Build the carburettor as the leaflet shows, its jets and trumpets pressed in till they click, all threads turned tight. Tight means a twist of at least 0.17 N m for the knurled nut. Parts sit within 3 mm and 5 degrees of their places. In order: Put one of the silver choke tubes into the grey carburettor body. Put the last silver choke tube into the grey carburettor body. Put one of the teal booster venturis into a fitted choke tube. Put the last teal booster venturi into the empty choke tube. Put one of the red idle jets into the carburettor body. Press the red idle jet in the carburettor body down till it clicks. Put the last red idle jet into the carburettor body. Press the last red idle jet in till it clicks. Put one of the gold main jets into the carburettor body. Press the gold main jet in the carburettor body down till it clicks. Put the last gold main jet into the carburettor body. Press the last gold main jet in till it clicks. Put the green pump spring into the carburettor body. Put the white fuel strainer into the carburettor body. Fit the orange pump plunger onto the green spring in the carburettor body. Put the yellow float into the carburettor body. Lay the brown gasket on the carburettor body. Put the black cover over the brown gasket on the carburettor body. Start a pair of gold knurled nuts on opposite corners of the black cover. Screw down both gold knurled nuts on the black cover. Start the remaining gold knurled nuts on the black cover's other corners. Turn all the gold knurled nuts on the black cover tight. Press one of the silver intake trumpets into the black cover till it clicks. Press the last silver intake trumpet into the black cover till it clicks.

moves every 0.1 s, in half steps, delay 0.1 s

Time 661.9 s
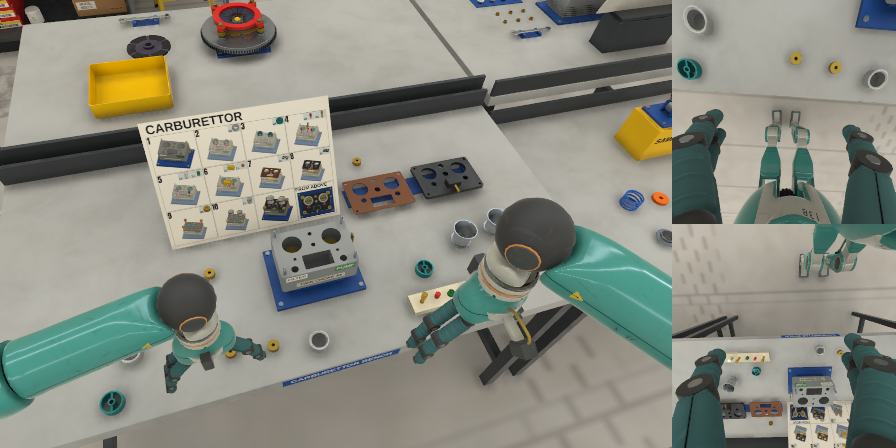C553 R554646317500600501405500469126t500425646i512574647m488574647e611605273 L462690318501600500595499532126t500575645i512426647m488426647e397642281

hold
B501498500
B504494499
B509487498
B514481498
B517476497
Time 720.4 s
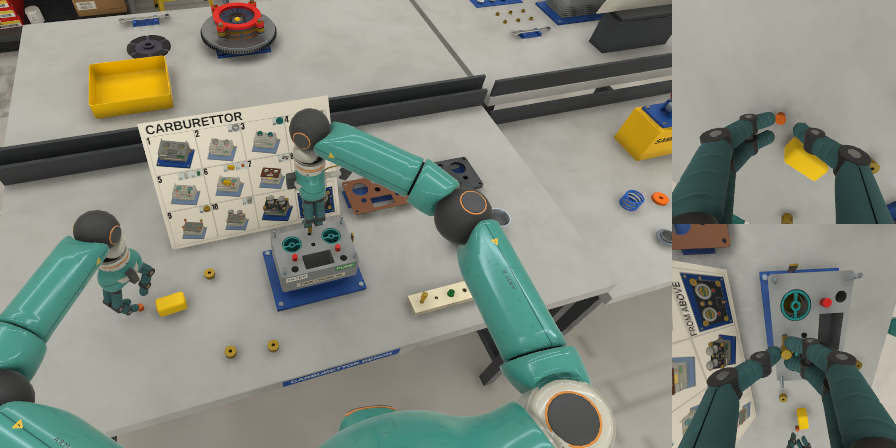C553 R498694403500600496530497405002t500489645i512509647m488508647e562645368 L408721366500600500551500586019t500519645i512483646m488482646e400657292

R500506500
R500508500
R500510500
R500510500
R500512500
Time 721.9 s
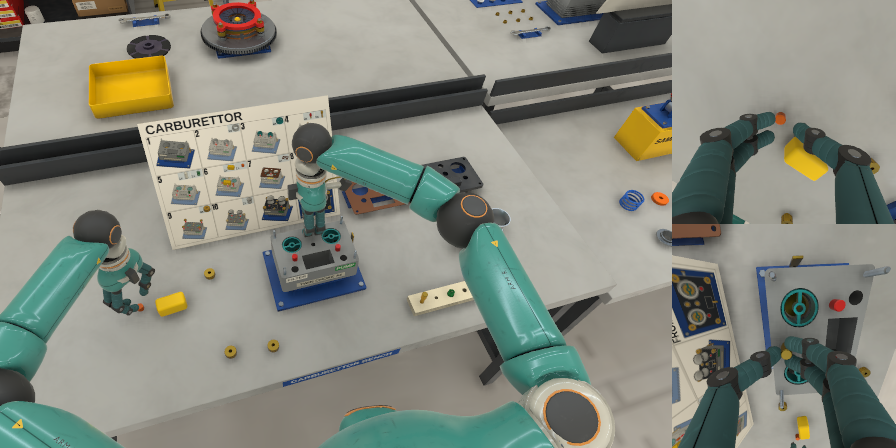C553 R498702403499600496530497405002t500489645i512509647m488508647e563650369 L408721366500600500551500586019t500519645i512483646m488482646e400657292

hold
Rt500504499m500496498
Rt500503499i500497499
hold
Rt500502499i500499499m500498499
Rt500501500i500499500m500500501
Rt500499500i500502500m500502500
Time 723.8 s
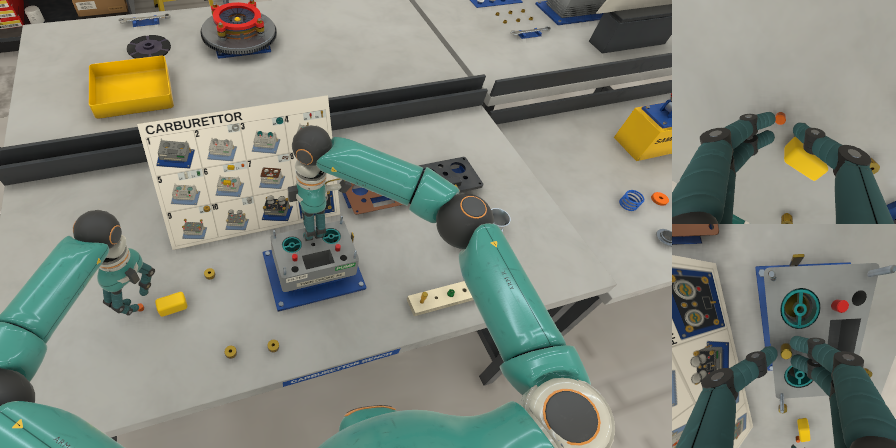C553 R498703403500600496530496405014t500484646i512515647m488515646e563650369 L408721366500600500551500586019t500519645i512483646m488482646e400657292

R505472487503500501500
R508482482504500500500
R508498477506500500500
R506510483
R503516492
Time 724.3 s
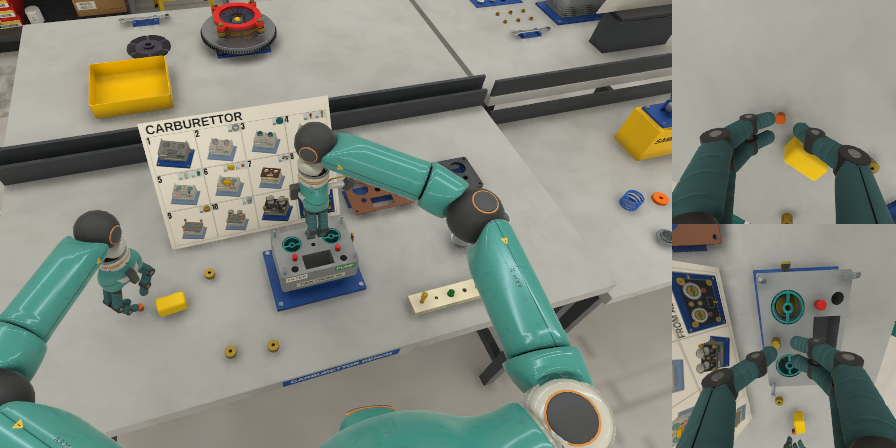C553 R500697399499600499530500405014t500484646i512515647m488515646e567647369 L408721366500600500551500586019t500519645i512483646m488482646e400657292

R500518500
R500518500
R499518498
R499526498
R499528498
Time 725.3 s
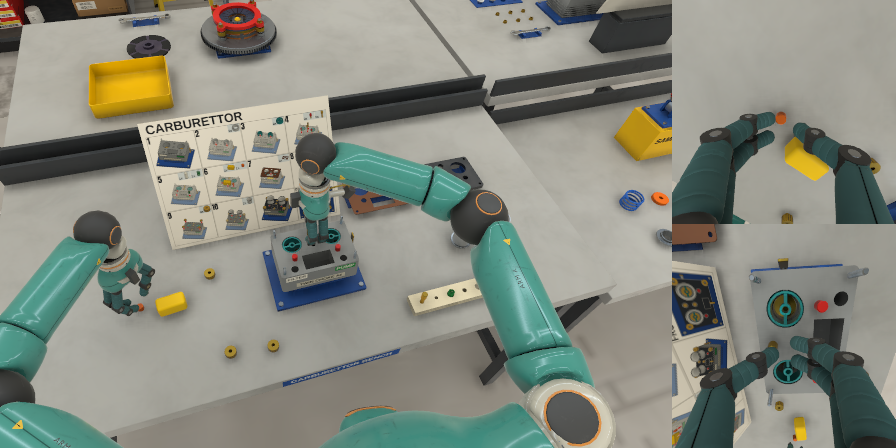C553 R500701398499600502529502404012t500486644i512515647m488515646e569648370 L408721366500600500551500586019t500519645i512483646m488482646e400657292

Rt500495504
R501516497
R501500497491498495500
R505480496t500495503
R509456496
R532448489t500500499
R567462475t500503498
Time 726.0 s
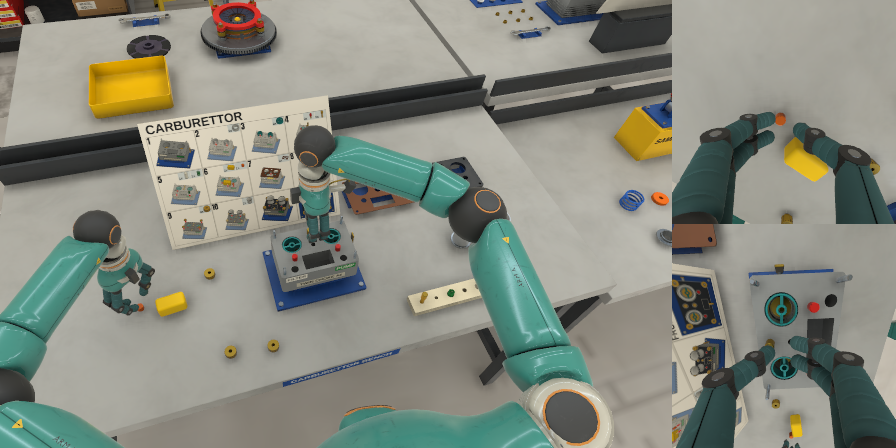C553 R501696398501600498530498405017t500481648i512515647m488515646e568646369 L408721366500600500551500586019t500519645i512483646m488482646e400657292

R591484465
R602502463e609490503
R603514462e613498495
R605522461
R603528460
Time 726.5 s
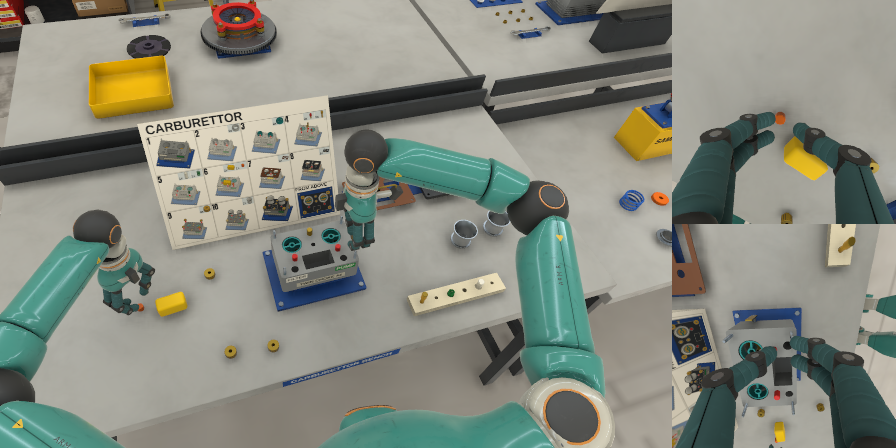C553 R524692388500600499530499405014t500484646i512515647m488515646e595643370 L408721366500600500551500586019t500519645i512483646m488482646e400657292

R601532461
R598540464
R594546466
R582548469
R565546474
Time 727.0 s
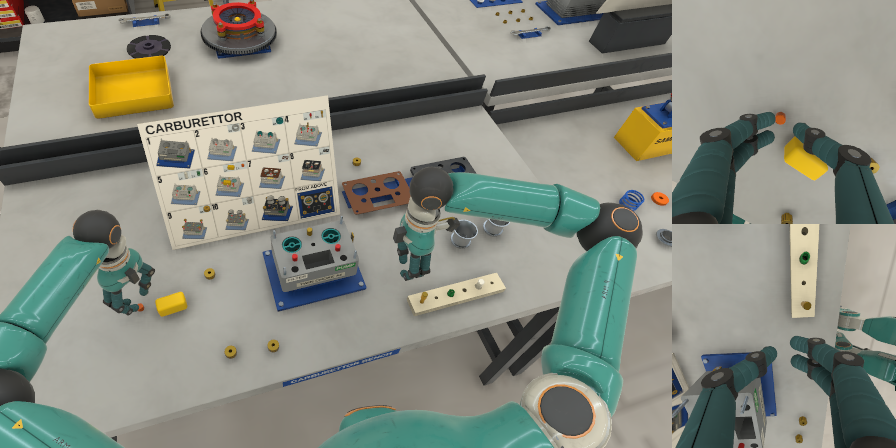C553 R554703376500600498530498405014t500484646i512515647m488515646e628646359 L408721366500600500551500586019t500519645i512483646m488482646e400657292

R543542483
R523534493
R509522496
R502512499
hold
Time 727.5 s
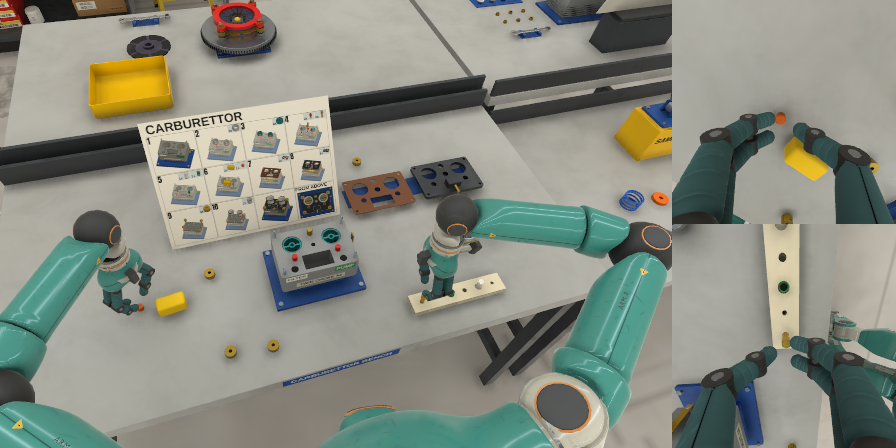C553 R562712373501600498530498405014t500484646i512515647m488515646e634648356 L408721366500600500551500586019t500519645i512483646m488482646e400657292

R500502500
hold
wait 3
R499516498503502501500
R499532498505502502500t500505500i500495500m500496500e504506498
R499534498t500506500m500495500e498504501
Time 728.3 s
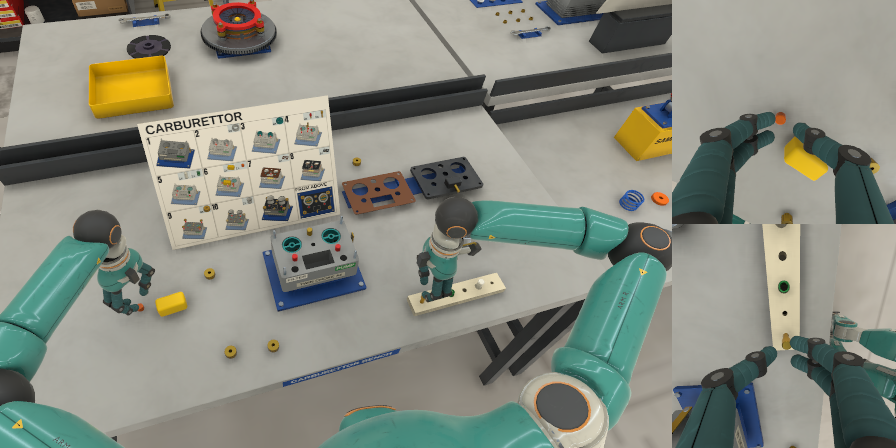C553 R562715373500600499529499404014t500484646i512515647m488515646e634649356 L408721366500600500551500586019t500519645i512483646m488482646e400657292

R498524501t500506500i500494500e501508502
R500514500t500506500i500494500m500495500e496506502
Rt500501500i500499500m500499500
Rt500504498i500498498m500498499
Rt500505497i500497498m500497498
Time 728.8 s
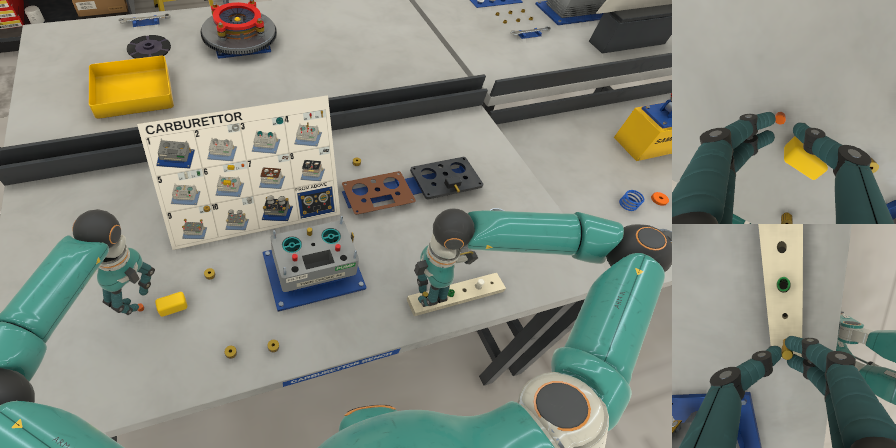C553 R562719373500600500529500404003t500489647i512509648m488511647e634650356 L408720366500600500551500586019t500519645i512483646m488482646e400656292

Rt500506497i500495498m500496498
Rt500505498
R500494500
R500474500i500496499
R496452500
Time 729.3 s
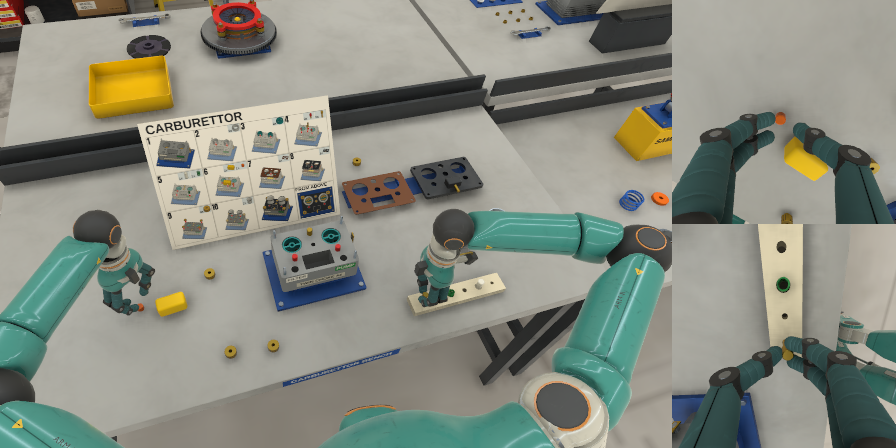C553 R562719373500600500529500404002t500490645i512509647m488510646e634650356 L408721366500600500551500586019t500519645i512483646m488482646e400656292

R474432493499496498500
R447422487499488498500
R419426486499478498500
R400438487499468498500
R389450498499456498500
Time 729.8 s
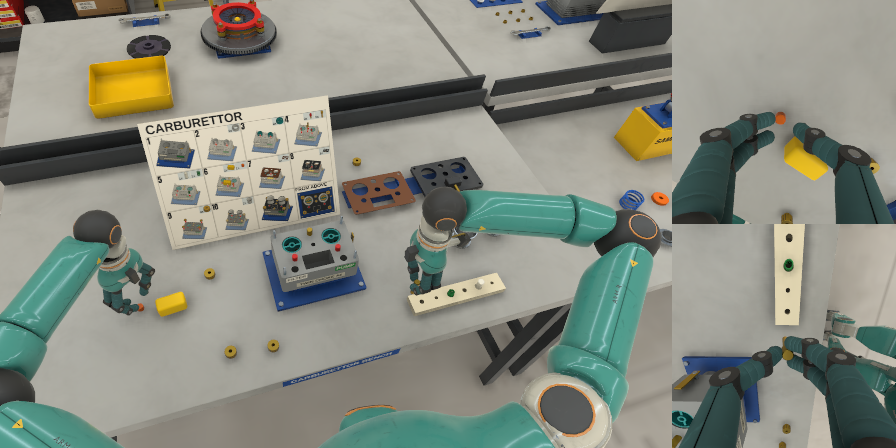C553 R551701371501600500538500407002t500490645i512509647m488510646e624645361 L408721366500600500551500586019t500519645i512483646m488482646e400656292

R385460510499448498500e381488538
R384468528497444499500e375488527
R388476543497444497500
R394484558497452499500
R404492572498460501500
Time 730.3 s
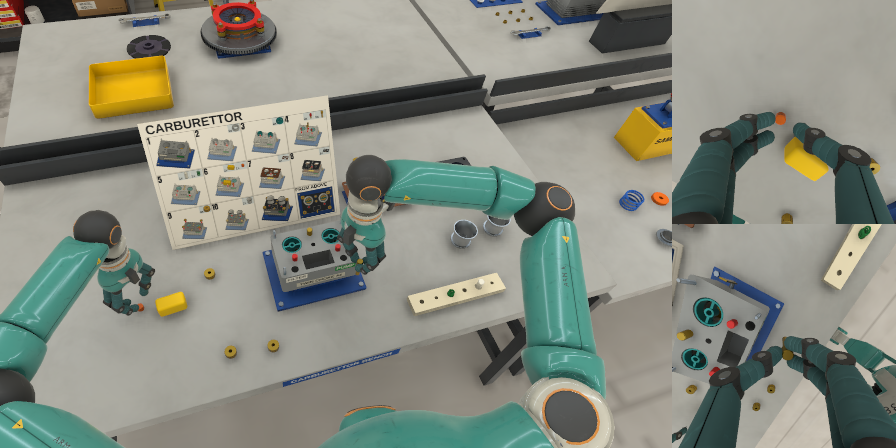C553 R520691376503600498577496436002t500490645i512509647m488510646e591643371 L408721366500600500551500586019t500519645i512483646m488482646e400657292

R421504576500472500500
R439512568501482502500
R462518550501490502500
R481520532503496501500
R493516516503498501500
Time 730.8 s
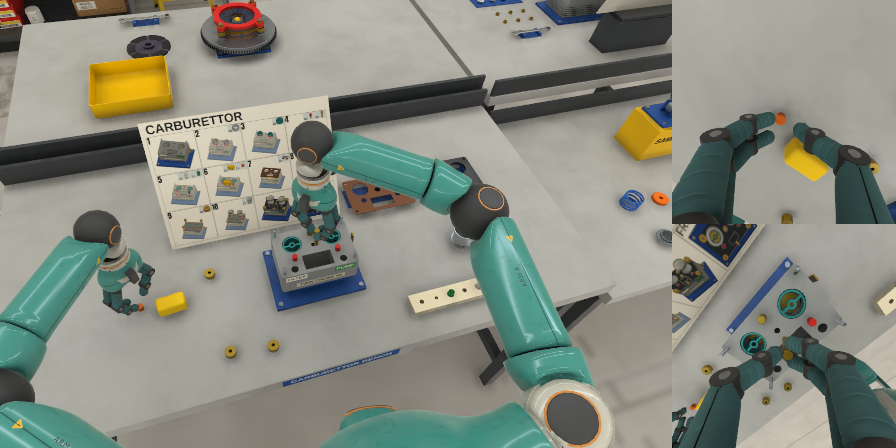C553 R501692394504600497590495457002t500490645i512509647m488510646e567644369 L408721366500600500551500586019t500519645i512483646m488482646e400657292

R499506507
hold
hold
hold
hold
hold
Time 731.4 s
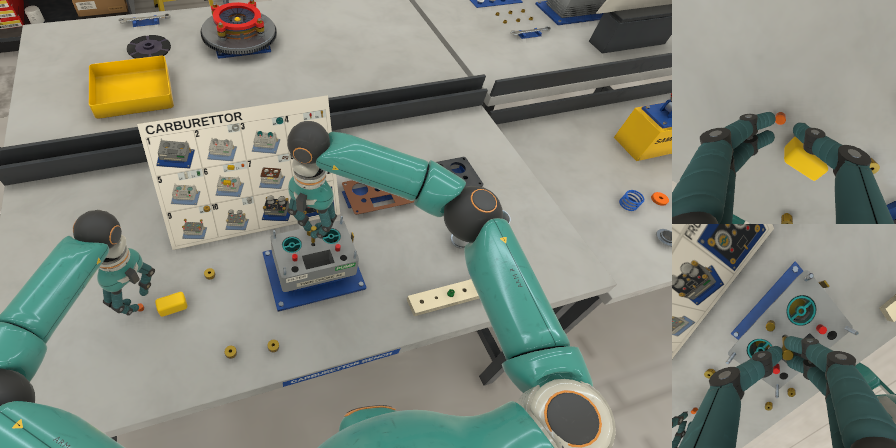C553 R500694396504600498591496458002t500490645i512509647m488510646e565645369 L408721366500600500551500586019t500519645i512483646m488482646e400657292

R502502499
R499504498499500498500
R499506498
R499506498499500498500
R500508500
R500510500
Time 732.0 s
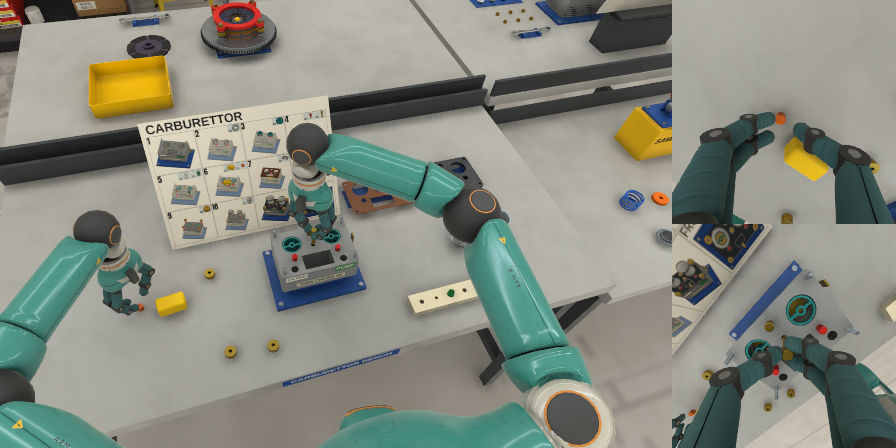C553 R500695395505600498590495458002t500490645i512509647m488510646e565646369 L408721366500600500551500586019t500519645i512483646m488482646e400657292

R500510500
R500510500
R500512500
R500512500
R500510500
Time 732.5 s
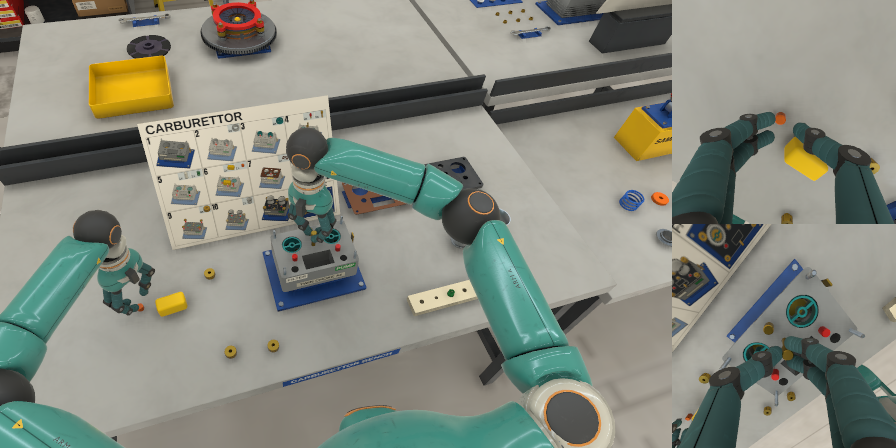C553 R500698395505600498590494458002t500490645i512509647m488510646e565647369 L408721366500600500551500586019t500519645i512483646m488482646e400657292

R500510500
R500512500
R500512500
R500510500
R500510500
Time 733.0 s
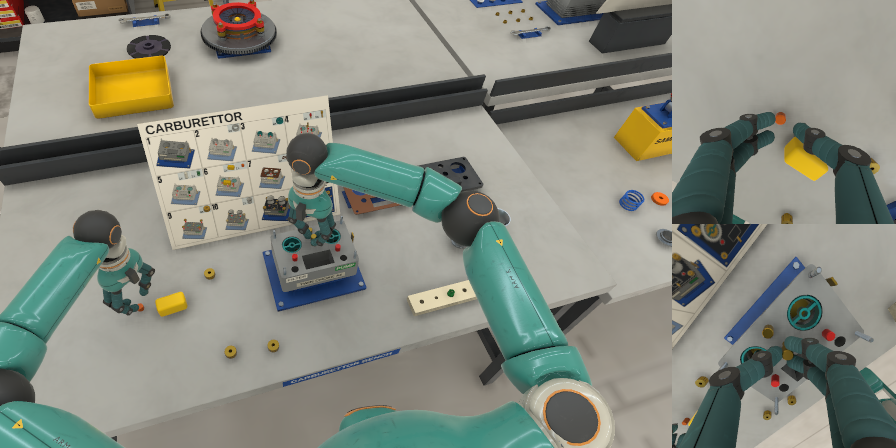C553 R500701396505600498590494458002t500490645i512509647m488510646e565649369 L408721366500600500551500586019t500519645i512483646m488482646e400657292

R500512500
R500512500
R500508500
hold
hold
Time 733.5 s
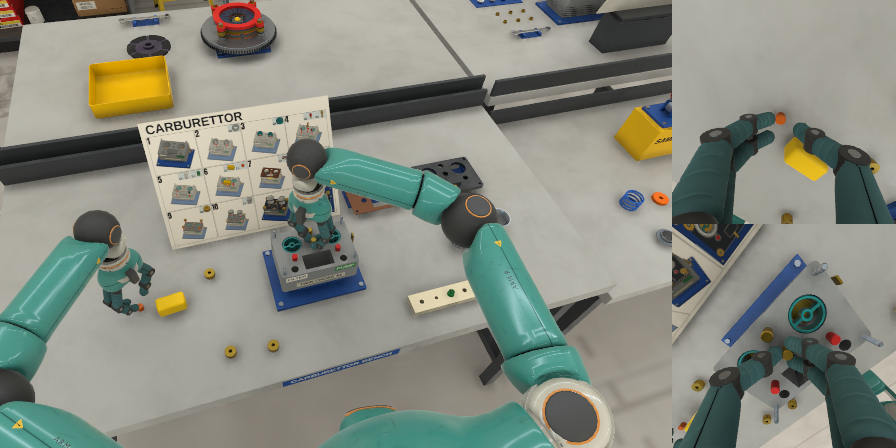C553 R500704395505600498590494458002t500490645i512509647m488510646e565650369 L408721366500600500551500586019t500519645i512483646m488482646e400657292

hold
Rt500502499i500498499m500498499
Rt500501500i500500501m500499500
Rt500498500i500502500m500502500
Rt500497500i500503500m500503500
Rt500496500i500504500m500504500
Rt500496500i500504500m500504500
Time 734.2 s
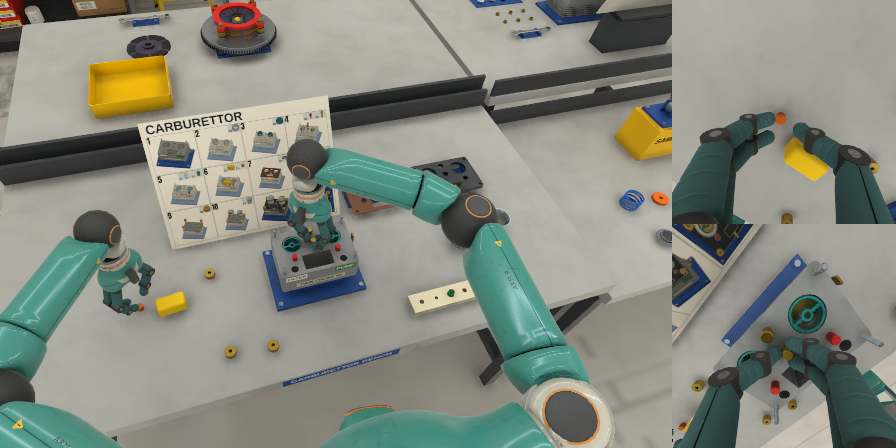C553 R500704395505600498590494458006t500488646i512510647m488512646e565650369 L408721366500600500551500586019t500519645i512483646m488482646e400657292

Ri500504500
Rm500501500
hold
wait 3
R500492500
R500478500
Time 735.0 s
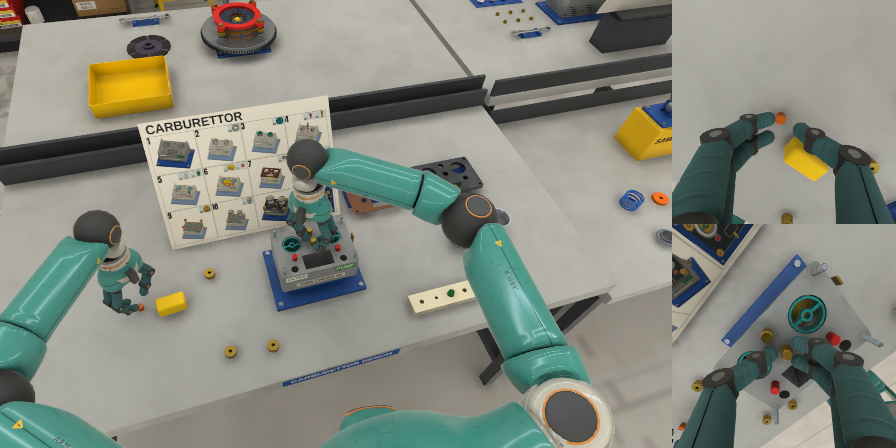C553 R500704395505600498590494458014t500484646i512515647m488515646e565650369 L408721366500600500551500586019t500519645i512483646m488482646e400657292

R506468498501500502500
R515472494502500504500
R522482491502500506500
R524498490503500507500
R520510492502500506500
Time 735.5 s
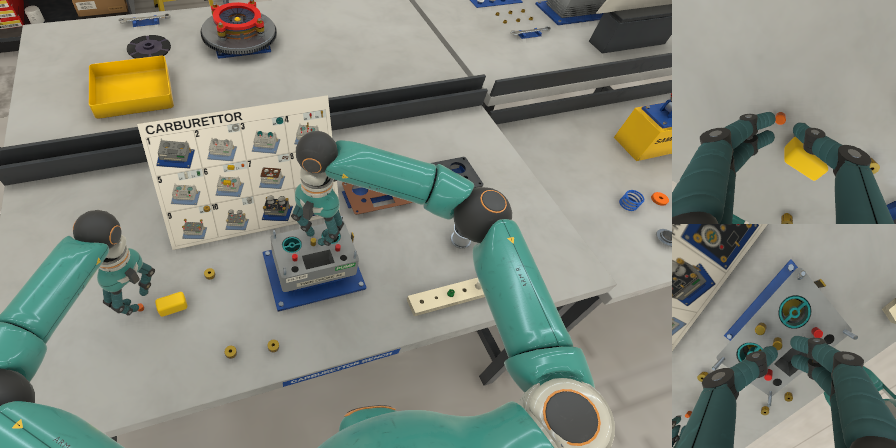C553 R504698394501600500591499458014t500484646i512515647m488515646e573647371 L408721366500600500551500586019t500519645i512483646m488482646e400657292

R509516496
R502516499
R498518501
R498520501
R500526500t500498500
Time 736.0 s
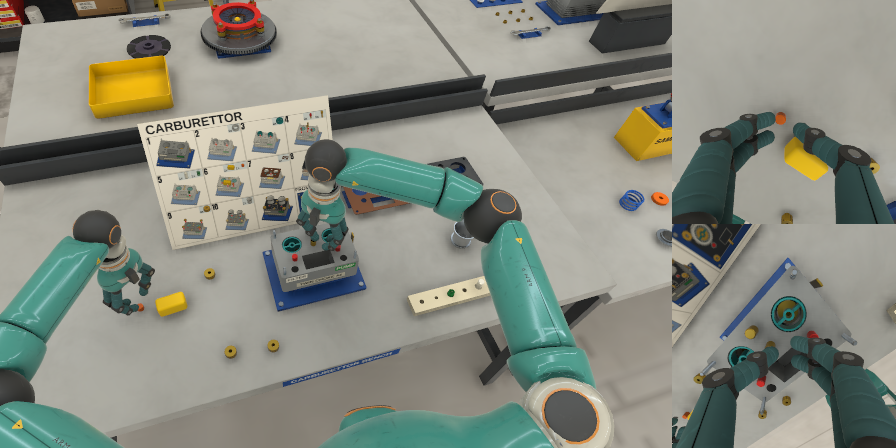C553 R504700393500600501591501458012t500486645i512515647m488515646e575649371 L408721366500600500551500586019t500519645i512483646m488482646e400657292

R504528498t500497501
Rt500495502
Rt500494503
Rt500494504
Rt500493504
Rt500493505
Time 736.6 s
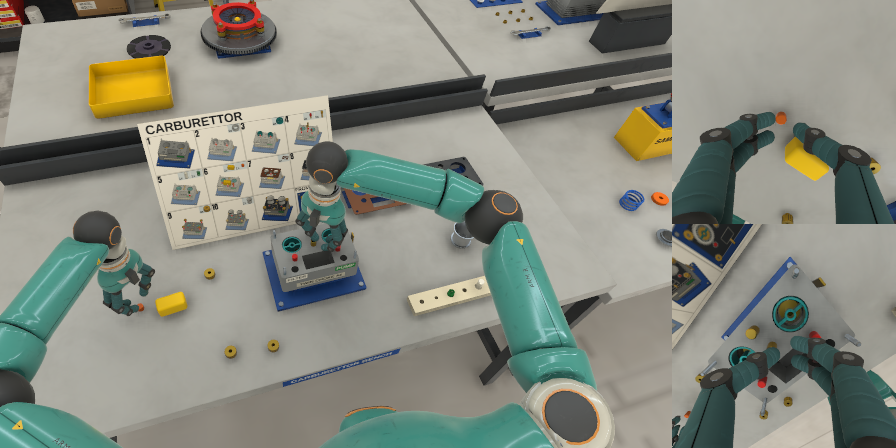C553 R504701393498600502591502458011t500487643i512515647m488515646e576650371 L408721366500600500551500586019t500519645i512483646m488482646e400657292

Rt500492505
R504528500t500491505
R503532501494500491500
R503534501t500491504
Rt500490505
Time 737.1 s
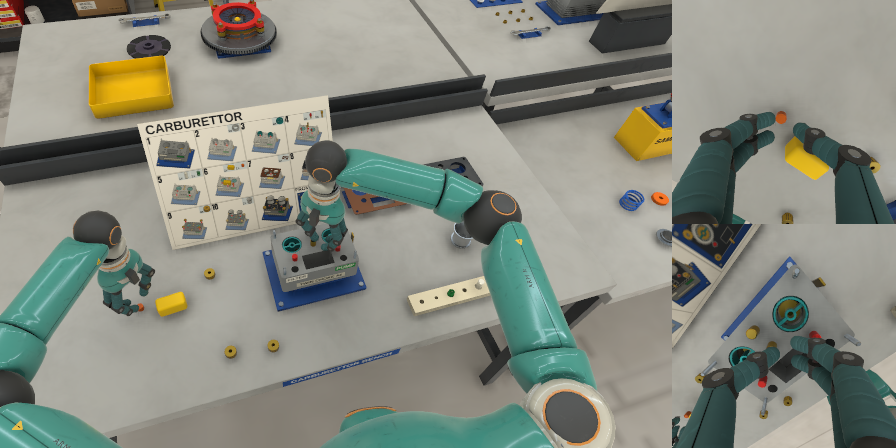C553 R504701393499600501591501457011t500487644i512515647m488515646e575650371 L408721366500600500551500586019t500519645i512483646m488482646e400657292

Rt500489505
Rt500488505
Rt500487505
Rt500486505
Rt500486506
R504524500495500493500t500485506
R504504500494500491500t500485506
R508480499t500483505i500502499m500502500
R513454499498502496500
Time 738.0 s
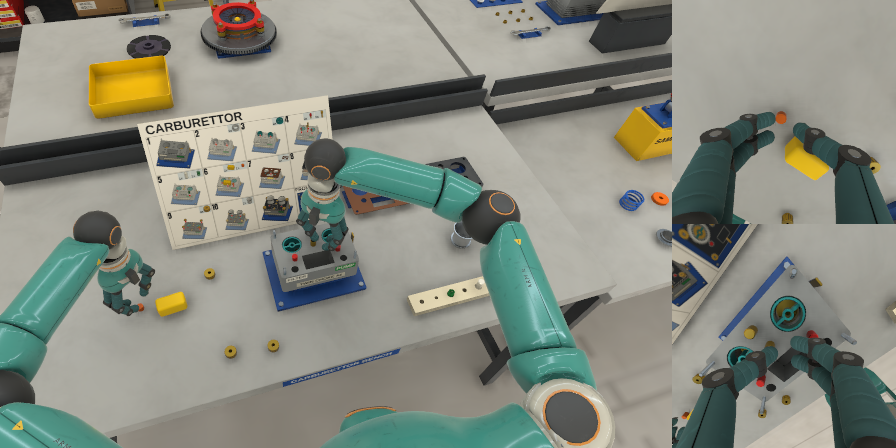C553 R505700393501600499590498457015t500483646i512515647m488515646e574649371 L408721366500600500551500586019t500519645i512483646m488482646e400657292

R540446492499510498500t500500499
R584464483499522498500t500509496i500501500
R613488480500534500500t500511496
R622508481500544500500
R623520478499548498500
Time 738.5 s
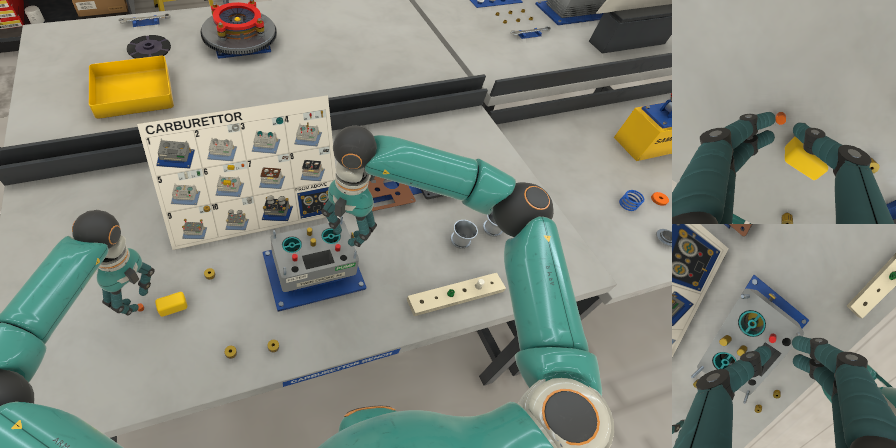C553 R521691390502600498583497444021t500478647i512517646m488517647e590644371 L408721366500600500551500586019t500519645i512483646m488482646e400657292

R620528477497550499500e620498471
R618536476498550501500
R616542478500546500500
R613546480499538498500
R608552480497530499500
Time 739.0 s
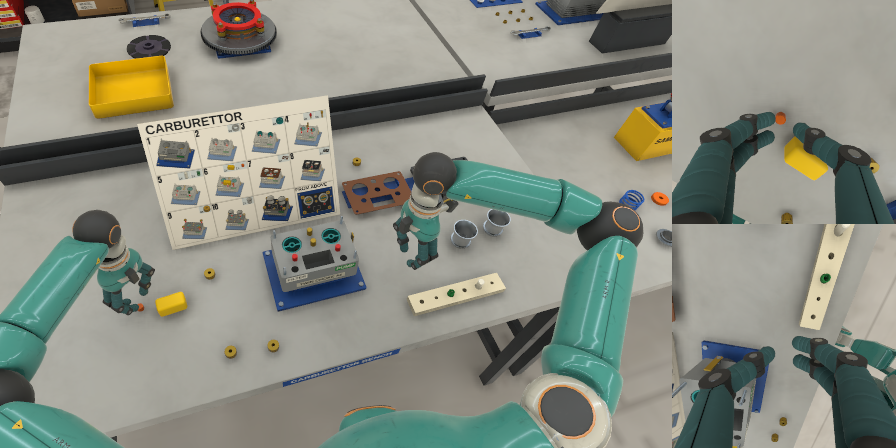C553 R554699383501600498549498413018t500481646i512517646m488517647e624645361 L408721366500600500551500586019t500519645i512483646m488482646e400657292

R596558480498522501500
R578562485500516500500
R555554491499510498500
R528542495
R510528498500502500500
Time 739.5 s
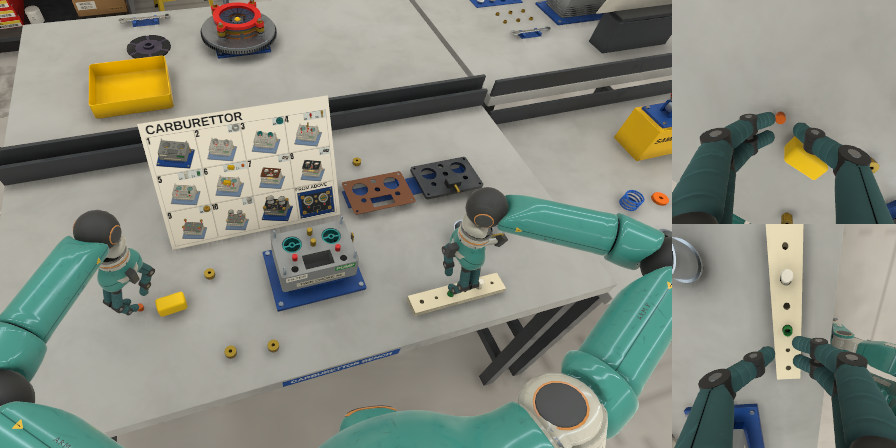C553 R579715378501600497530497405018t500481646i512517646m488517647e644647346 L408721366500600500551500586019t500519645i512483646m488482646e400657292

R503514501
R500506500
R500502500
hold
hold
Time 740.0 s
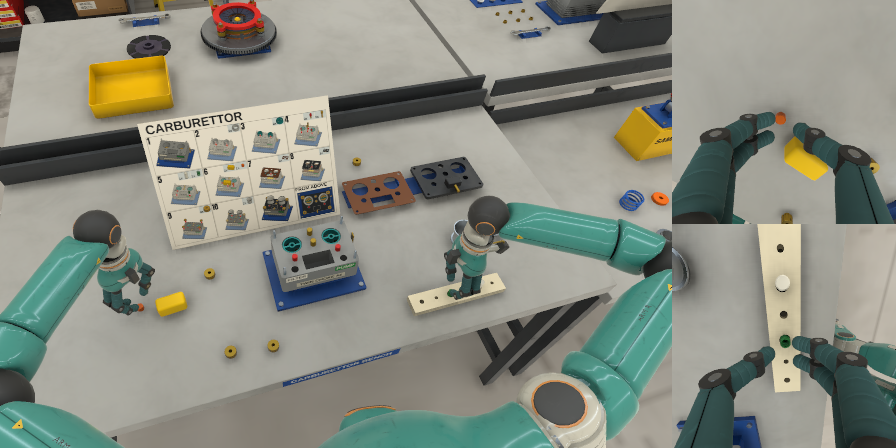C553 R580718378501600497529497404018t500481646i512517646m488517647e644647346 L408721366500600500551500586019t500519645i512483646m488482646e400657292

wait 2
R500516500503500501500
R499532498505500502500t500505500i500497500m500496500
R501534497i500496500m500495500
R500526500t500505500i500496500m500495500
R500514500t500505500i500496500m500495500
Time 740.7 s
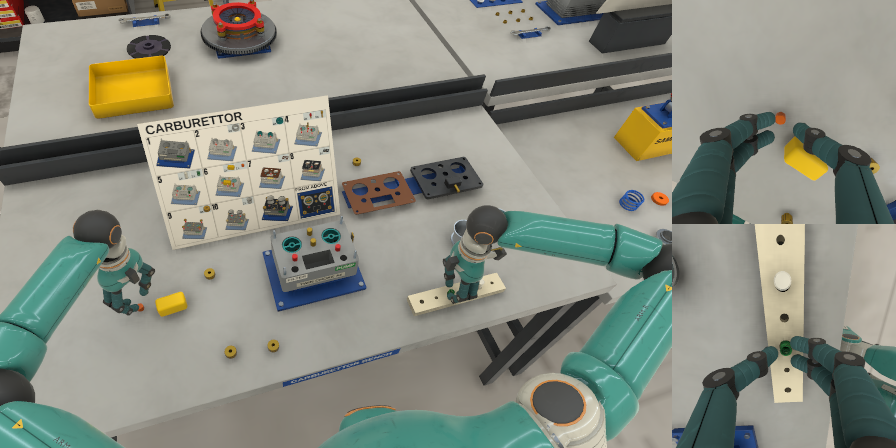C553 R580724378500600499529499404011t500486646i512514646m488514647e645649346 L408721366500600500551500586019t500519645i512483646m488482646e400657292

Rt500505500i500496500m500495500
Rt500505500i500496500m500495500
Rt500502499i500499500m500499499
Rt500505497i500497498m500497498
hold
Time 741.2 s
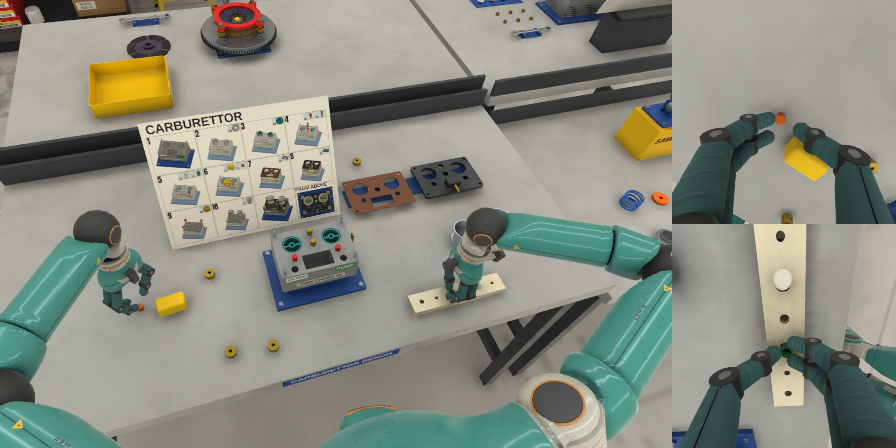C553 R580725378500600499529499404005t500489646i512512647m488511647e645649346 L408721366500600500551500586019t500519645i512483646m488482646e400657292

Rt500506498i500496499m500496499
Ri500496499
R500496500t500505499
R500476500
R496452502
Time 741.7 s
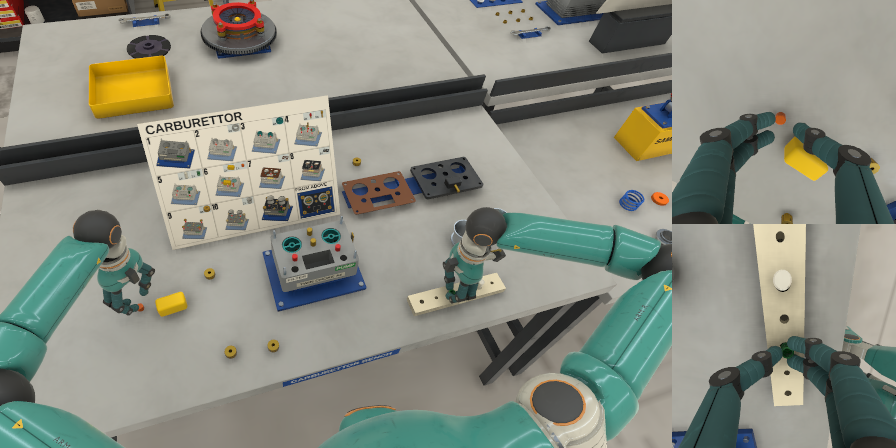C553 R580724378500600499529499404004t500490646i512512647m488510647e645649346 L408721366500600500551500586019t500519645i512483646m488482646e400657292

R477432503500504500500e487476510
R453420506500512500500
R429422512499522498500
R412432512497532499500
R400436515498540501500
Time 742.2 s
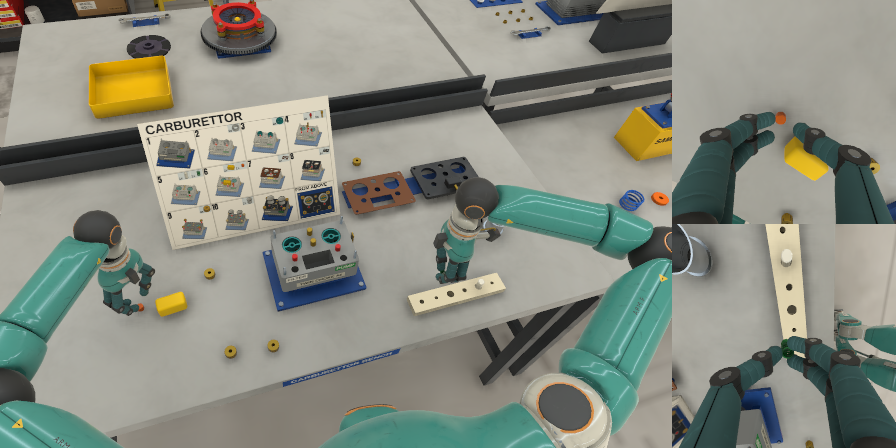C553 R568704380500600499517499401004t500490646i512512647m488511647e638645351 L408721366500600500551500586019t500519645i512483646m488482646e400656292

R394444515498544501500e409488557
R389452515497548499500e396482551
R388460516497548499500
R384470517498542501500
R389500513498536501500
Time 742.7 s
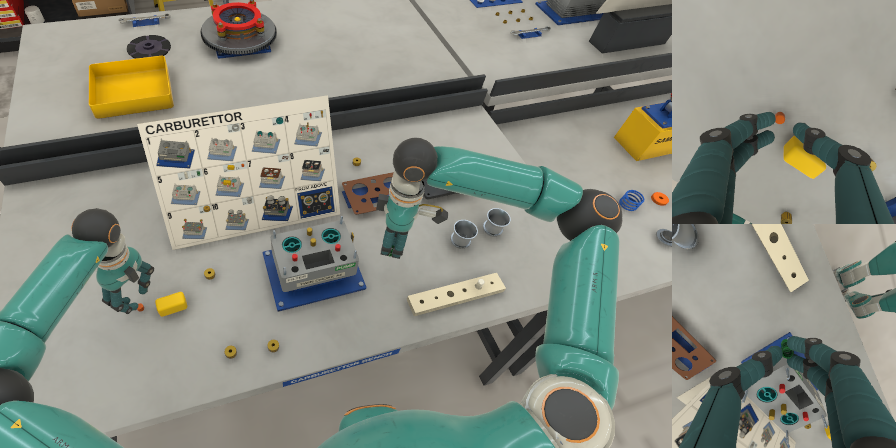C553 R537690385499600497475497403004t500490646i512512647m488511647e612641366 L408720366500600500551500586019t500519645i512483646m488482646e400656291

R404516513500526500500
R428534510500514500500
R459540506501506502500
R484536502
R498522501501502502500
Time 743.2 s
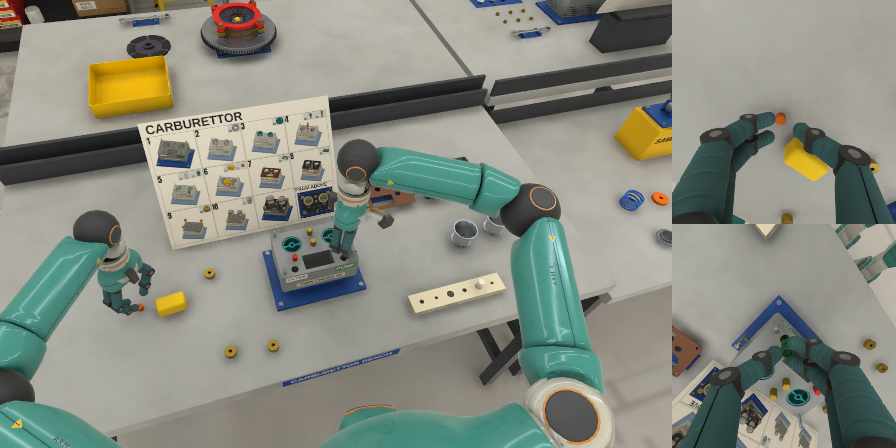C553 R517697387499600496458496409004t500490646i512512647m488511647e590645371 L408721366500600500551500586019t500519645i512483646m488482646e400656292

R500506500
hold
hold
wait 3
R500502500
R503504501
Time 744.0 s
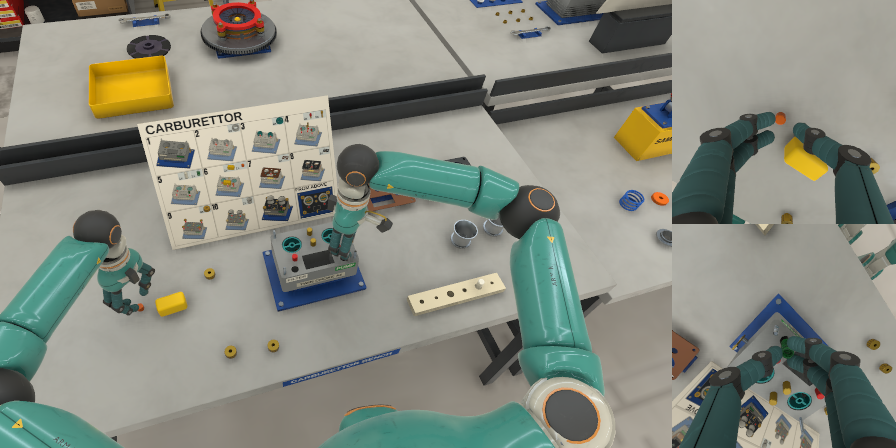C553 R517699387498600496458496409004t500490646i512512647m488511647e590646371 L408721366500600500551500586019t500519645i512483646m488482646e400656292

R503506501
hold
R500506500
R500508500
R500510500
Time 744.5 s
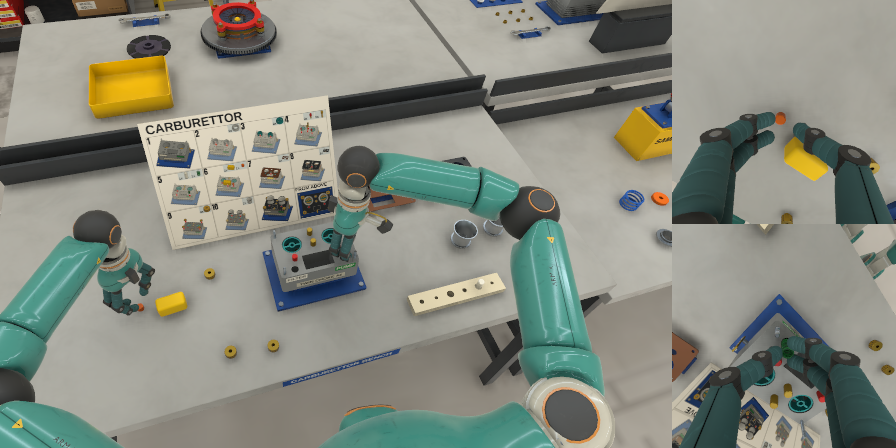C553 R518700388498600496458496409004t500490646i512512647m488511647e590647371 L408721366500600500551500586019t500519645i512483646m488482646e400656292

R500510500
R499510498
R499510498
R500508500
hold
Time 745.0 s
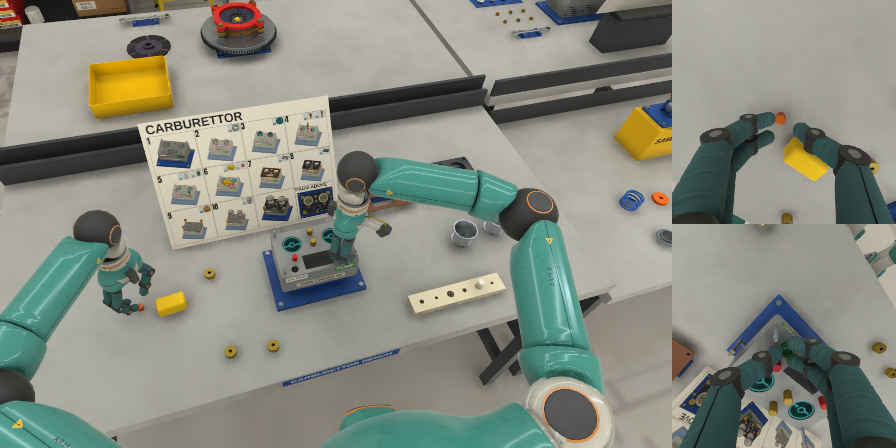C553 R518703387498600496458496409004t500490646i512512647m488511647e590648371 L408721366500600500551500586019t500519645i512483646m488482646e400656292

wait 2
R500500500t500502499i500498499m500498499
Rt500500501i500499500m500499500
Rt500498500i500502500m500502500
Rt500497500i500503500m500503500
Rt500497499i500504500m500504500
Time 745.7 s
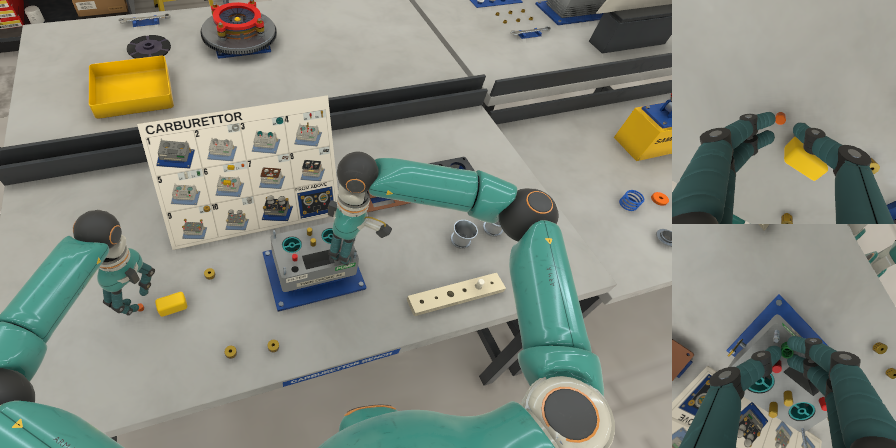C553 R518703387498600496458496409006t500489647i512512647m488511647e590648371 L408721366500600500551500586019t500519645i512483646m488482646e400656292

Rt500492499i500508500m500508500
Ri500505500m500506500
hold
hold
hold
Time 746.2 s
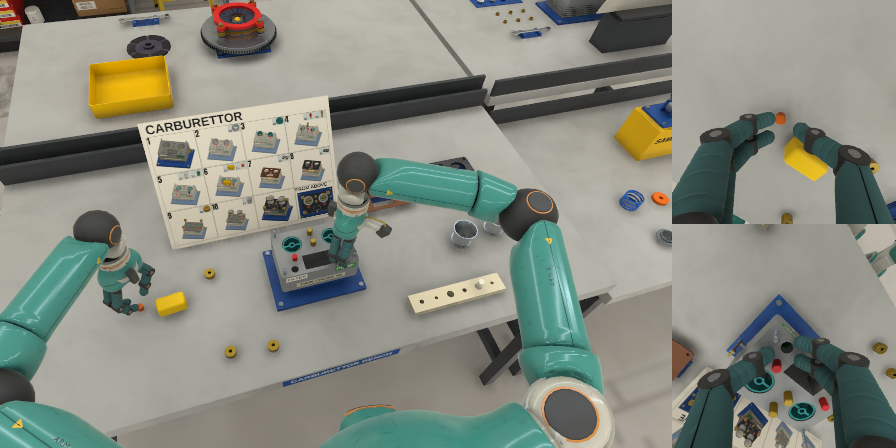C553 R518703387498600496458496409022t500480645i512519647m488519647e590648371 L408721366500600500551500586019t500519645i512483646m488482646e400656292

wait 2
R506474500500498500500
R519448499500496500500i500499500m500499500
R551444499500490500500t500504499i500497499m500496499
R585458498502482499500t500502500i500498500m500498500
R607474497502472499500t500503499i500498499m500497499
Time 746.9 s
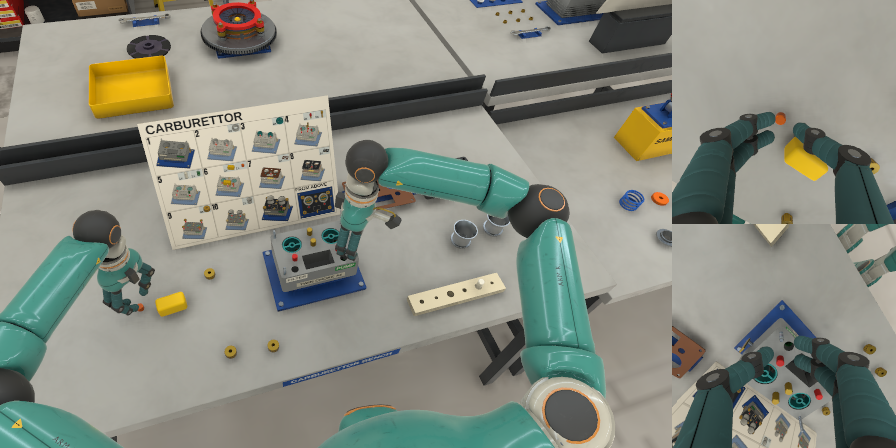C553 R523695387498600496462496408021t500481645i512518647m488518647e595644370 L408721366500600500551500586019t500519645i512483646m488482646e400656292

R615488496502466499500t500500501i500499500m500501500
R615500496502462499500m500501500
R614506494502460499500m500501500e600496455
R613514495501460497500e595496448
R611520496499460498500e587496443
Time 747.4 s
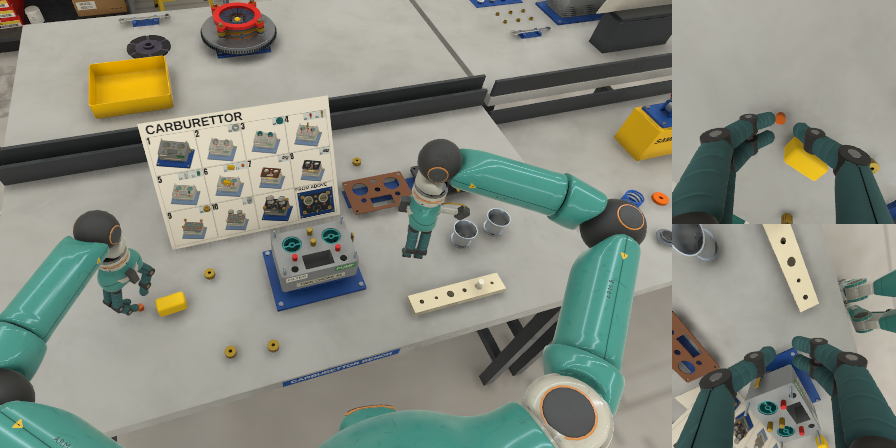C553 R557692385499600499497499400018t500482646i512517646m488517646e629642358 L408721366500600500551500586019t500519645i512483646m488482646e400657292

R611526496500464500500
R609534497502470499500
R602546497502478499500
R594554496500484500500
R573560498499488498500
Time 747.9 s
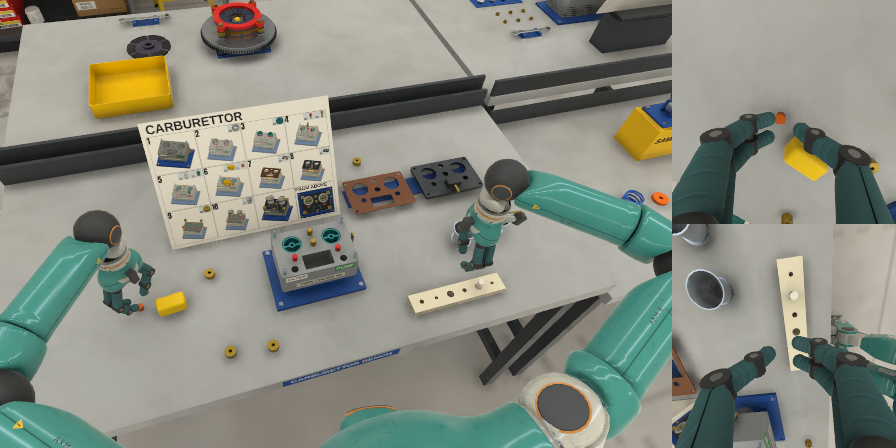C553 R584700384500600500523500403018t500482646i512517646m488517646e646641342 L408721366500600500551500586019t500519645i512483646m488482646e400657292

R549560499499492498500
R526548500500496500500
R510534498
R502518499
R500508500
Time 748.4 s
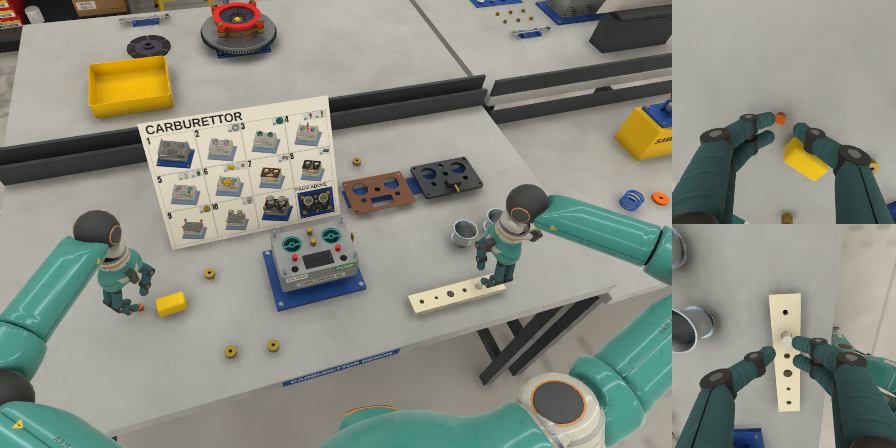C553 R597714383500600500530500405018t500482646i512517646m488517646e651642335 L408721366500600500551500586019t500519645i512483646m488482646e400657292

hold
hold
hold
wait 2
R503516501
R503530501t500505499i500497500m500496500
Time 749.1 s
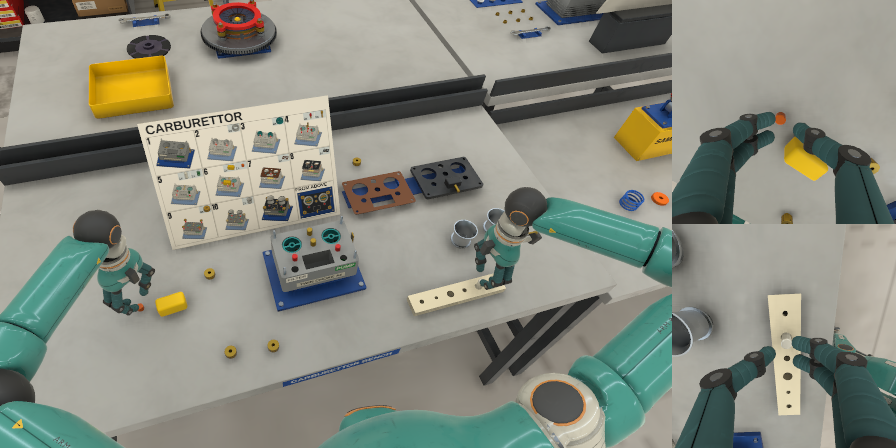C553 R597716383500600500530500405018t500482646i512517646m488517646e651642336 L408721366500600500551500586019t500519645i512483646m488482646e400657292

R501532502t500506499i500496500
R500524500i500496500m500495500
R499514498501502502500t500505500i500496500m500495500
Ri500496500m500495500
Rt500499500i500499500m500498500
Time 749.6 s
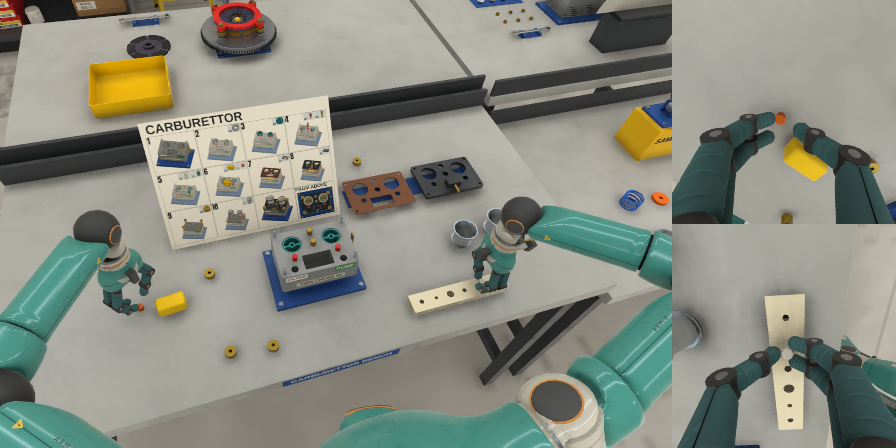C553 R597722383500600500529500404007t500488645i512512646m488512647e651644336 L408721366500600500551500586019t500519645i512483646m488482646e400657292

Rt500502499i500499499m500498499
Rt500504498i500498499
Rt500505498m500497499
R500496500i500497499
R500476500
